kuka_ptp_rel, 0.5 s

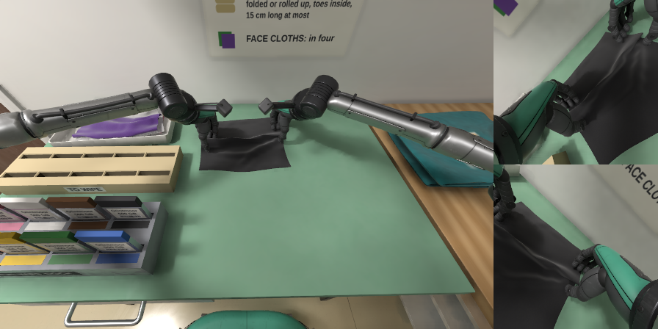R joints 84 39 -80 93 48 -57 49, 637 -95 818, 6 6 -100, 97 21 7, 40, tips 15 18 125, 21 73 125, 4 73 125, -13 74 122, -27 76 110. L joints 94 43 -92 98 57 -60 53, 599 108 817, -5 -1 -100, -98 20 5, 38, tips 15 -20 125, 21 -73 125, 4 -73 125, -13 -74 121, -27 -76 109. Torso joints 178. Base. Head 0 38. Camera 175 0 1216, 64 0 -77, 0 -100 0

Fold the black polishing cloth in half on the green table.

R: PTP_REL {A1 -0.14, A2 0.00, A3 0.04, A4 -0.21, A5 -0.78, A6 0.61, A7 0.07}
R: GRIP(32.1)
R: SET_thumb({thumb_x 0.5, thumb_y -2.4, thumb_z 0.7})
R: SET_index({index_x 0.0, index_y -3.6, index_z 0.0})
R: SET_middle({middle_x 0.1, middle_y -2.4, middle_z -0.1})
R: SET_ring({ring_x 0.0, ring_y -3.3, ring_z 0.0})
R: SET_little({little_x -0.1, little_y -2.8, little_z 0.0})
L: PTP_REL {A1 -0.24, A2 0.42, A3 0.03, A4 0.69, A5 -2.17, A6 0.85, A7 1.07}
L: GRIP(24.8)
L: SET_thumb({thumb_x 0.9, thumb_y -11.7, thumb_z -2.5})
L: SET_index({index_x -0.1, index_y 5.0, index_z -1.0})
L: SET_middle({middle_x 0.0, middle_y 3.1, middle_z -0.9})
L: SET_ring({ring_x 0.0, ring_y 7.1, ring_z 0.0})
L: SET_little({little_x 0.0, little_y 6.6, little_z 0.0})
